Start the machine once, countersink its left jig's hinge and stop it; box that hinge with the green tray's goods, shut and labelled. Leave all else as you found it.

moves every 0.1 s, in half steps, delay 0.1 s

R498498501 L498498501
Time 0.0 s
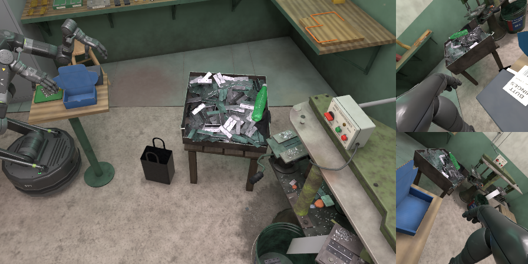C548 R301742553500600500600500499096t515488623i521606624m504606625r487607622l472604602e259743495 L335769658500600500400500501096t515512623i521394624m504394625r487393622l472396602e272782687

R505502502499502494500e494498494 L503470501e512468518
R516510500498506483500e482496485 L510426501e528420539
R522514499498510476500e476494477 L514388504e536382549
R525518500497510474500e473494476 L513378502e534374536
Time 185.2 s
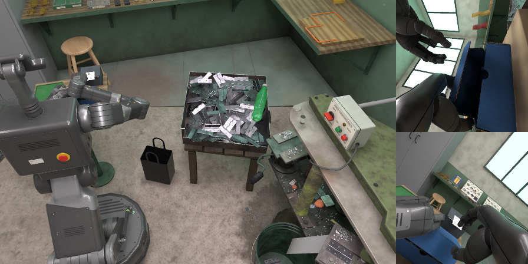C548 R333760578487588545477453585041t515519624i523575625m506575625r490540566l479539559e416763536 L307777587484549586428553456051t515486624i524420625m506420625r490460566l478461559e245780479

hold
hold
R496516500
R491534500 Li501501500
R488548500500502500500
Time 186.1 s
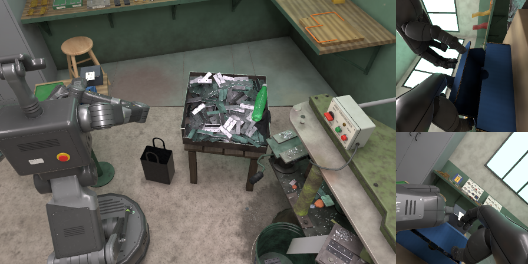C548 R330769579488588545477453585041t515519624i523575625m506575625r490540566l479539559e416767532 L307777587484549586428553456051t515486624i524420625m506420625r490460566l478461559e245780479

R499514510
R499512510e503498501 Lt505507500
R497512511e504496503
R498510513
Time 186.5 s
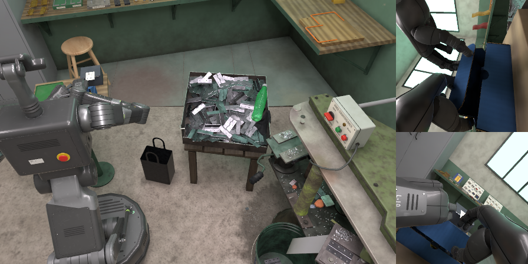C548 R330772580488588545477453585042t515519624i523575625m506575625r490540566l479539559e417767532 L307777587484549586428553456051t515486625i524420625m506420625r490460566l478461559e245780479

R498510513
R499508514
R496508518498502501500
R497506520497502499500 Lt505508500
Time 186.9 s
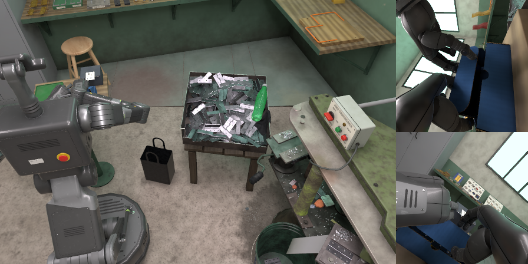C548 R330774583488588545477453585042t515518624i523575625m506575625r490540566l479539559e416767532 L307777587484549586428553456051t515486625i524420625m506420625r490460566l478461559e245780479

R496506518497500499500
R497508511495498498500
R499514503490500499500
R499514498489500497500
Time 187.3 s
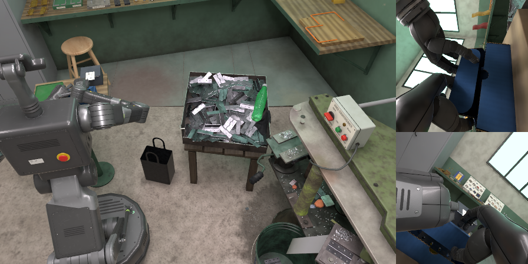C548 R329776586488590542477456587042t515518624i523575625m506575625r490540566l479539559e415767533 L307777587484549586428553456052t515486625i524420625m506420625r490460566l478461559e245780479

R501514497488500495500
R499510498
hold
R500504500t500503500
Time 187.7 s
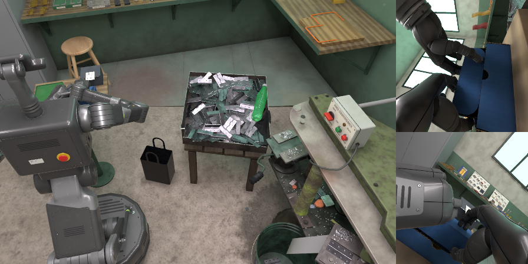C548 R329778585490592537477462589044t515517624i524576625m506576625r490540566l479539559e415767533 L307777587484549586428553456052t515487624i524420625m506420625r490460566l478461559e245780479

Rm500499500 Lt506508499
hold
R500504500493500499500t500502500m500499500
R499506503485500497500t500500499m500501500
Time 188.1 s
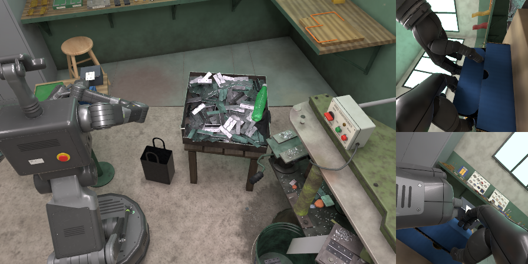C548 R329778585490593537477462590045t515516625i524576625m506576625r490540566l479539559e415767533 L307777587484549586428553456052t515487623i524420625m506420625r490460566l478461559e245780479

R498504505478500494500t500499500i500501500 Lt505507501
R498506505475500491500t500499500i500502500m500501500
R501506497476500493500
R507508484481500494500 Lt506507501
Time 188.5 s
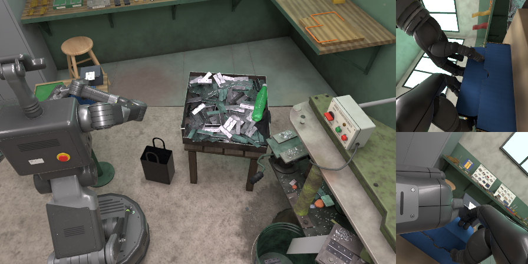C548 R329779585494597523476476594048t515514624i524577625m506577625r490540566l479539559e411765536 L307777587484549586428553456052t515487624i524420625m506420625r490460566l478461559e245780479

R510510476486500496500
R508514477489500497500
R504516486492500498500i500498500m500497500e503500501
R502514495495500498500i500499500m500497500
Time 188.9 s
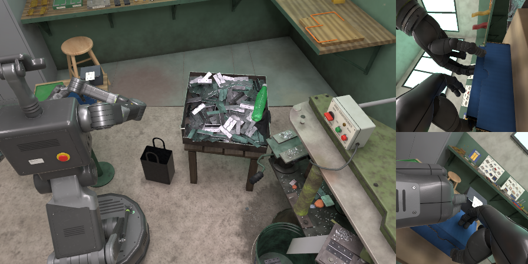C548 R330781581496599515475484596049t515514624i524578625m506579625r490540566l479539559e412765536 L307777587484549586428553456054t515489625i524420625m506420625r490460566l478461559e245780479

R502510499
Lt506504500
hold
Lt506503500
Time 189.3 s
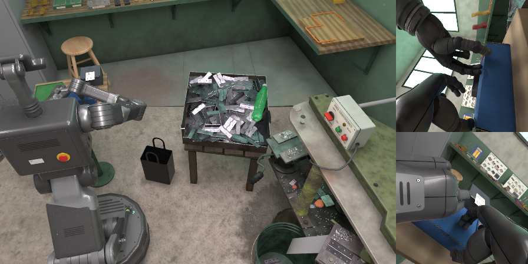C548 R330782581496599513475486596048t515515624i524577625m507578625r490540566l479539559e412765536 L307777587484549586428553456054t515489625i524420625m506420625r490460566l478461559e245780479

hold
R500496500t500503500i500497500m500497500 L497502499t503503500i500503500m500503500
R500478500t500509500i500495500m500492500 L493488495495500498500t501502500i500505500m500505500
R501456502t500511500i500495500m500493500 L487472489489502497500t500501500m500505500
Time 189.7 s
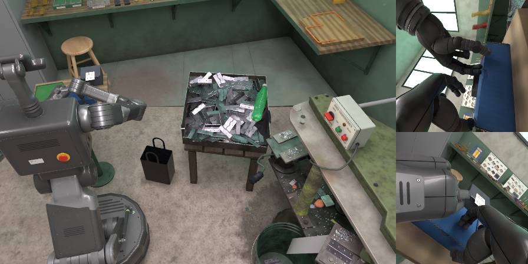C548 R331782581496599513475486596044t515516624i524575625m507576625r490540566l479539559e412765536 L306777587484549585428553455052t515488625i524422625m506422625r490460566l478461559e244780479

R502446508506498503500t500505500i500495500m500495500 L482460487486502496500i500504500m500505500
R503454519515496506500t500504500i500495500m500496500 L478464489485504497500i500504500m500505500
R509472536525494509500t500502499i500498500m500499500 L480474497473514497500i500504500m500505500
R512488551535490513500t501508498i500497499m500497499r500500498l500500499 L482482505460524497500i500504500m500505500
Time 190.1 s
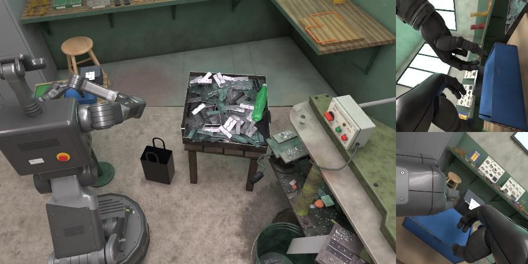C548 R331773585493597522473477594028t515525624i524569625m507568625r490540566l479539559e413762538 L303771585488560579427549452046t515489625i524428625m506429625r490460566l478461559e234770484

R517500559541488516500t500501500i500499500m500499500r501500500l500500501 L483488511450528496500i500504500m500505500
R515502560544488517500t500504500i500497500m500497500r500500499l500500499e556510469 L483492511448530497500i500504500m500505500e440358561
R516502558541490516500t499497501i500500501m500501501r500500501l500500501 L482494512451528495500i500504500m500505500e458368553
R514502554538490515500 L479494516454526496500i500504500m500505500e479396546
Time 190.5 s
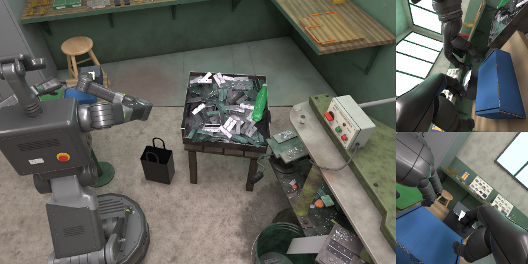C548 R333773596483589543470454584022t515529624i524566625m507566625r490540565l479539559e423764532 L301771586501580560419536453041t515489625i524432625m506435625r490460566l478461559e222745496

R513504552537490514500i500501500 L480498518453526494500i500504500m500505500e505436545
R511508553537490514500t500499500 L485496518451530495500i500504500m500505500e524464551
R506516549529492511500 L485498518449532494500i500504500m500505500e539478558
R500524541 L487498518449532494500i500504500m500505500
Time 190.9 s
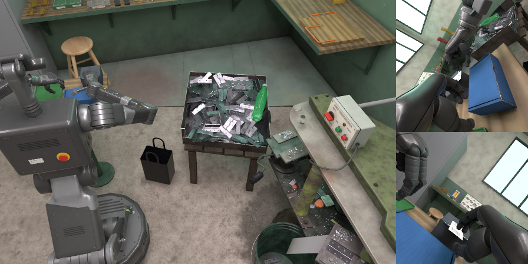C548 R335774608472574562470433568026t515526624i524567625m507568626r490540566l479539560e427767527 L297772589511594531412524459035t515489625i524437625m506441625r490460566l478461559e226736505

R494520526 L489496513458526494500i500504500m500505500
R495512512 L496496505i500504500m500506500
L499496498493504499500i500504500
Li500504500
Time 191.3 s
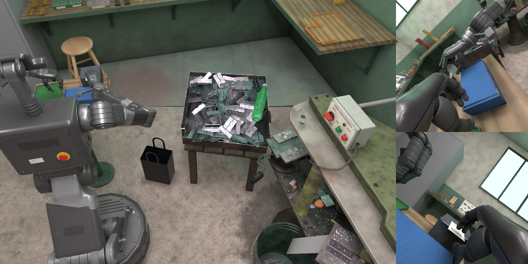C548 R334777613470571564471430565026t515526624i524567625m507568626r490540566l479539560e424769527 L295772591516598506407518467029t515489625i524442625m506448626r490460566l478461559e232734512

Li500504500
Li500505500
Lt500492500i500501500
L500500500t500487499i499502499m500503498r500500499l501499499
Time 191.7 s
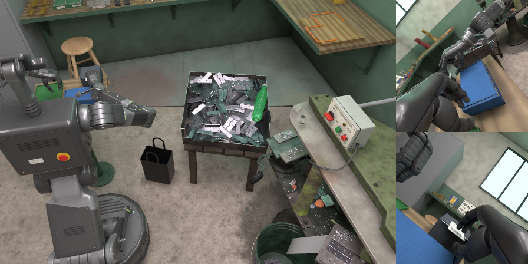C548 R334777613470571564471430565026t515526624i524567625m507568626r490540566l479539560e424769527 L295772591516599506407517467025t515489625i524448625m506449626r490460566l478461559e232734513

Lt500492500i500502500m500500499r500500501l501500500
Lt500492500m500499500r500500501
Lt500493500
Lt500492500
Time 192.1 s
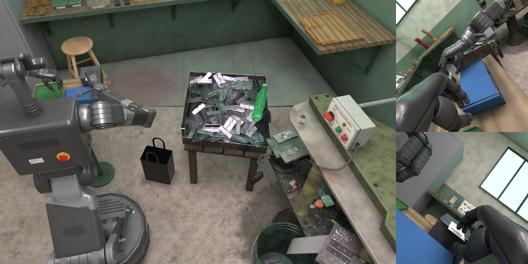C548 R334777613470571564471430565026t515526624i524567625m507568626r490540566l479539560e424769527 L295772591516599506407517467011t515475624i524450625m506450625r490460567l479461559e232734513

Lt500492500
Lt500493500
R500498500 Lt500493500
R496498509 Lt500494500
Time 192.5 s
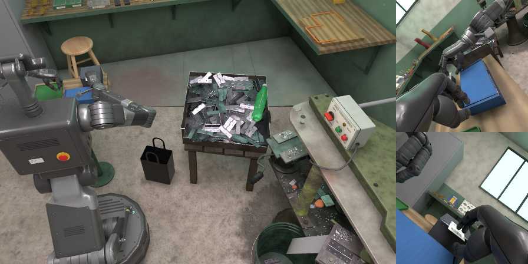C548 R334777613470571564471430565026t515526624i524567625m507568626r490540566l479539560e424769527 L295772591516599506407517467002t515467624i524450625m506449625r490460567l479461559e232734513

R492498518 Lt500494500
R487498523 Lt500494500
R487500523 Lt500495500
R493498516 Lt500495498i499502499m500502499r500500499
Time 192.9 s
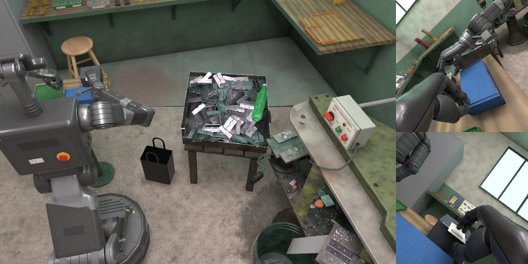C548 R333777617470571564471430565026t515526624i524567625m507568626r490540566l479539560e421768529 L295772591516599506407517467000t515460625i524449625m507449625r490460567l479461559e232734513

Lt501491496i499505498m499505498r500500497l500499498
Lt501487495i498507498m499507497l500500497
Lr500500497l501500497
L502498499t501489496r500500497l501500497
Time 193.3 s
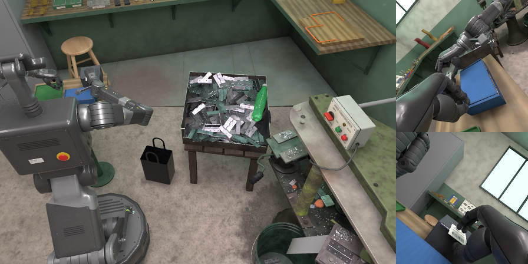C548 R332777618470571564471430565026t515526624i524567625m507568626r490540566l479539560e420768529 L295772591516599506407517467000t515458624i524450625m506451625r490460564l479461557e232734513

Lr500500497
Lr500500497l500500498
R501498497 Lr500500497l500500498
Ll500500498
Lr500499498l500499498
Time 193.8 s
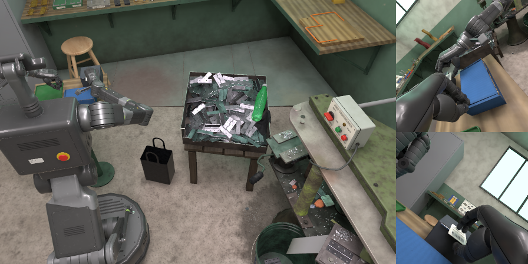C548 R332777618470571564471430565026t515526624i524567625m507568626r490540566l479539560e420768529 L295772591516599506407517467000t515458624i523451625m506451625r490460559l479461553e232734513

L501498497r500499498
Ll500499499
Lr499499499l500499499
Rt500505500i500495500m500494500
Lr500499499l500499499
Rt500505500i500495500m500494500 Lr500499499
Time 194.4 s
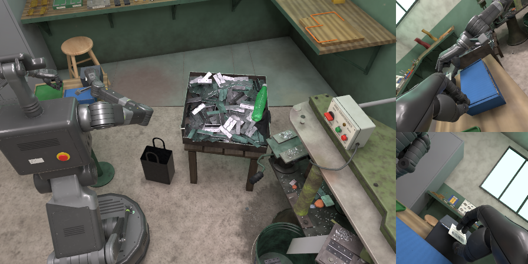C548 R332777618470571564471430565019t515530624i524564626m507563626r490540566l479539560e420768529 L295772591516599506407517467000t515458624i523451625m506451625r490459557l478459551e232734513

Rt500504500i500495500m500494500 Lr500498499
Rt500504500i500495500m500494500
Rt500504500i500494500m500494500
Rt500504500i500494500m500494500
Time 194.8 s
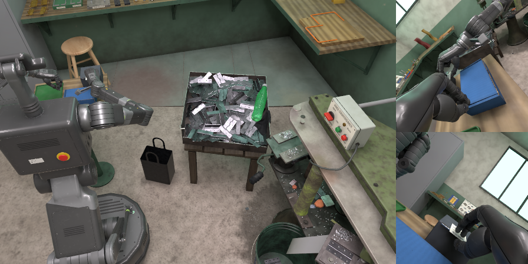C548 R332777618470571564471430565007t515535624i524557626m507556626r490540566l479539560e420768529 L295772591516599506407517467000t515458624i523451625m506451625r490457556l478458550e232734513

Rt500504500i500494500m500494500
Rt500505500i500495499m500499499
Rt500505500i500499500
Rt500502499i499497499m499496498
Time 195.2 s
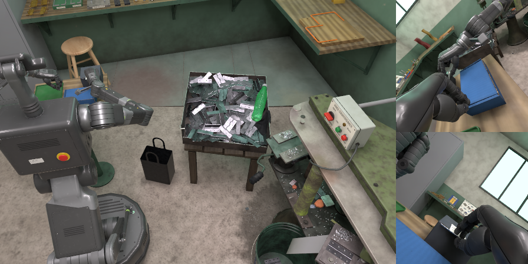C548 R332777618470571564471429565002t515537625i525554626m507554626r490540566l479539560e420768529 L295772591516599506407517467000t515458624i523451625m506451625r490457556l478458550e232734513

Rt501507497i498493498m499493498r500500499l500500499
Rt501511496i498490497m499491497r500500497l500500497
R500502500t502514495i498490496m499491496l501500497
R500504500r500500497
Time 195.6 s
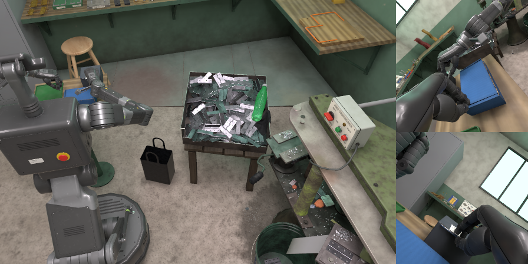C548 R332776618470571564471429564000t515539624i524553626m506552626r490540563l479539557e420768529 L295772591516599506407517467000t515458624i523451625m506451625r490457556l478458550e232734513

Rr500500497l501501498
R502502499m500493497r500500497l501500498
R501496497r500500497l500500498
R502488495r500500497l500500498
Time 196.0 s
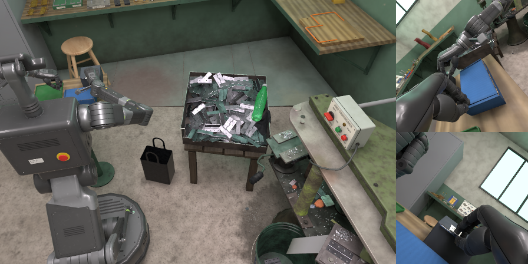C548 R332776618470571564471429565000t515539624i525552626m506551626r490540560l479540555e420768530 L295772591516599506407517467000t515458624i523451625m506451625r490457556l478458550e232734513

R502482492l500500498
R504476486
R504474482t501512496r500501498l500501498
R505474479
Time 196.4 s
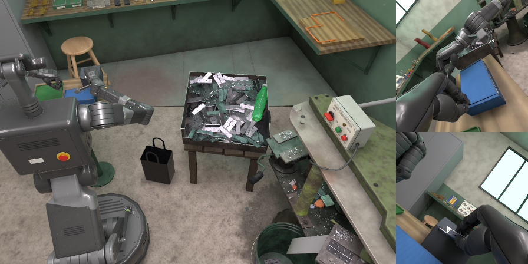C548 R332773616470571564471430565000t515540624i524550625m507551626r491540558l479540552e422767530 L295772591516599506407517467000t515458624i523451625m506451625r490457556l478458550e232734513

R505476479t500508497i498496498m499496497
R493478467500502500500r499501499l500501499e504500500
R471484443500506500500e481516494
R451488420502510499500m500495498r499502499e459532488
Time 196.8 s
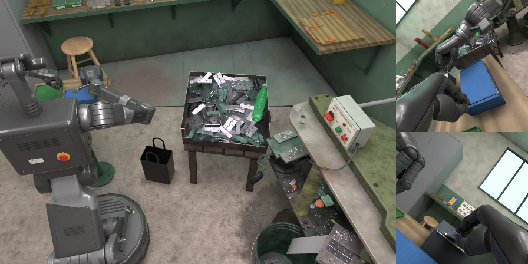C548 R331769610471571564472430565000t515540623i523551625m506551625r490541556l478541551e422767530 L295772591516599506407517467000t515458624i523451625m506451625r490457556l478458550e232734513

R445494412500514500500e445540483
R456494428500512500500
R476496461t501510497i499495498m499494497
Rt501511496i499494498
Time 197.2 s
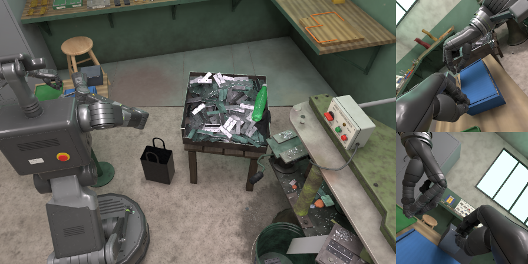C548 R322768597476571566477429567000t515540624i523551625m506551626r490543556l478542551e413773527 L295772591516599506407517467000t515458624i523451625m506451625r490457556l478458550e232734513

Rt500508498i499496499m499495498
hold
R501498497
R498500483t500508497
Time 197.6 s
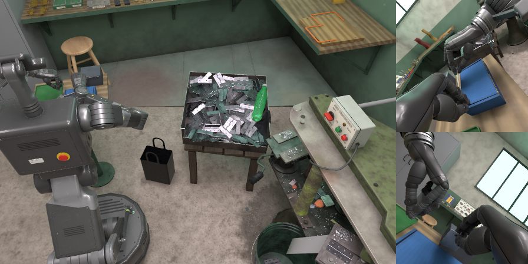C548 R322768597476571566477430567000t515540624i523551625m506551626r490543556l478542551e413773527 L295772591516599506407517467000t515458624i523451625m506451625r490457556l478458550e232734513

R495502471500502500500
R495504462
R497506461500504500500 L506498499
R498514467 L529504507
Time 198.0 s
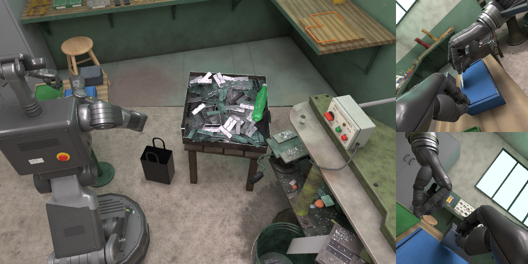C548 R321769591477571567477430567000t515540624i523551625m506551626r490543556l478542551e412776524 L295772591516599506407517467000t515458624i523451625m506451625r490457556l478458550e233734513

R500526475 L557512517
R505534479 L574518523
R506540478 L577520524
R507536480e513510482 L579520518e551504534
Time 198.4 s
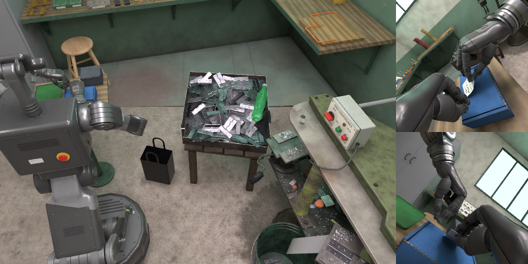C548 R321776587477571567478430568000t515540624i523551625m506551626r490543556l478542551e413779520 L307775595516599506407517467000t515458624i523451625m506451625r490457556l478458550e241736518

R504532482 L576524513e549504530
R503518489 L552524508
L525524504
L504520500
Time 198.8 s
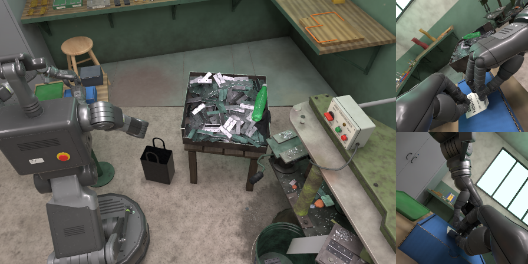C548 R322780585477571567478430568000t515540624i523551625m506551626r490543556l478542551e414780517 L318781597516599506407517467000t515458624i523451625m506451625r490457556l478458550e248737522

L501514497
L501510497t501492497i499505498m500504498l500500501
Rt500510496i499495498m500495497 L501510497t501495498i499504498m500503499r500501502l500501502
Rt500512496i499494498m500494497 Lr500501503l501501503
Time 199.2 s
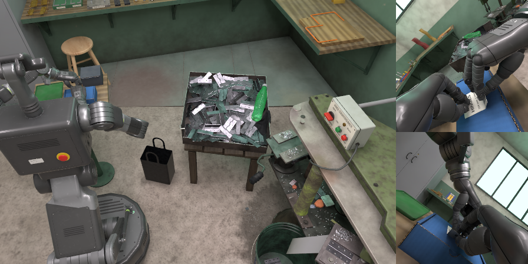C548 R322780585478571567478430568000t514539624i523551625m506550626r490543556l478542551e414780517 L318781597516598507407517467000t515458624i523452625m506451625r490457556l478459551e248738522

Rt500513495 Lr500501503
hold
R499494498t500507498i499497499m500497498 Ll500500501
Rt500499500i499500500m499500500
